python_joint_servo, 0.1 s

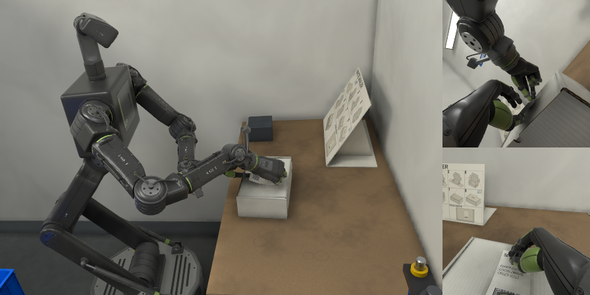R joints 52 42 -58 90 44 -48 74, 616 -158 101, 17 56 -82, 96 -28 1, 0, tips 15 41 124, 24 50 125, 6 48 124, -10 41 60, -21 40 55. L joints 47 -13 -88 70 -44 -90 76, 527 -145 112, 79 26 -56, -61 18 -78, 18, tips 15 -30 125, 24 -64 126, 6 -63 125, -10 -40 66, -21 -39 59. Torso joints 384. Base. Camera 531 -1350 884, -7 87 -48, 99 2 -11
right.servo_j([0.912, 0.735, -1.013, 1.578, 0.768, -0.830, 1.298])
right.gripper.move(0.000)
right.move_thumb(0.015, 0.041, 0.124)
right.move_index(0.024, 0.050, 0.125)
right.move_middle(0.006, 0.048, 0.124)
right.move_ring(-0.010, 0.041, 0.060)
right.move_little(-0.021, 0.040, 0.055)
left.servo_j([0.824, -0.229, -1.542, 1.229, -0.775, -1.570, 1.325])
left.gripper.move(0.018)
left.move_thumb(0.015, -0.030, 0.125)
left.move_index(0.024, -0.064, 0.126)
left.move_middle(0.006, -0.063, 0.125)
left.move_ring(-0.010, -0.040, 0.066)
left.move_little(-0.021, -0.039, 0.059)
torso.move(0.384)
base.move(0.000, 0.000, 0.000)

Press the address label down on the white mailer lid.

right.servo_j([0.905, 0.734, -1.017, 1.573, 0.768, -0.828, 1.297])
right.move_thumb(0.015, 0.045, 0.123)
right.move_index(0.023, 0.048, 0.125)
right.move_middle(0.006, 0.049, 0.124)
right.move_ring(-0.010, 0.040, 0.061)
right.move_little(-0.020, 0.040, 0.056)
left.servo_j([0.818, -0.222, -1.544, 1.252, -0.779, -1.582, 1.316])
left.move_little(-0.022, -0.039, 0.059)
base.move(0.000, 0.000, -0.001)
